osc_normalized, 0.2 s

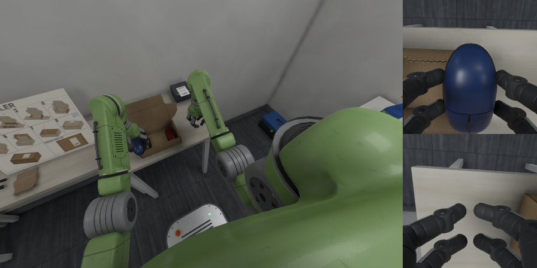R 504 -225 903, 7 0 -100, -9 100 0, 7, tips 18 -11 146, 18 12 146, -18 11 146, -18 -11 146. L 523 85 893, 5 0 -100, 1 100 0, 48, tips 18 32 146, 18 -32 146, -18 -32 146, -18 32 146. Base. Camera 95 -32 1465, 49 -26 -83, -46 -89 0

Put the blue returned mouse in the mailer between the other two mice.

[0.040, 0.060, 0.031, -0.004, 0.020, 0.113, 0.12, 0.000, -0.087, -0.007, 0.000, 0.080, -0.008, 0.000, 0.084, -0.010, 0.000, -0.084, -0.009, 0.130, -0.253, -0.020, 0.000, 0.034, -0.013, 0.49, 0.000, 0.000, 0.000, 0.000, 0.000, 0.000, 0.000, 0.000, 0.000, 0.000, 0.000, 0.000, 0.000, 0.000, 0.000]
